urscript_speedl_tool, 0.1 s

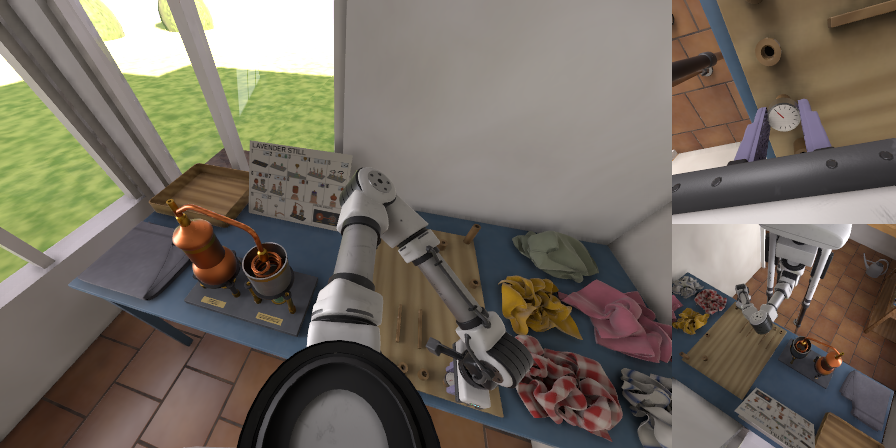R 280 655 92, 1 100 0, 28 0 96, 32. Base. Camera 701, 0 74 68, 100 0 0

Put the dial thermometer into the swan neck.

speedl(in_tool([0.005, 0.004, -0.151, 0.00, 0.00, 0.00]), a=5)
rq_move(255)
set_base([0.000, 0.000, 0.00])
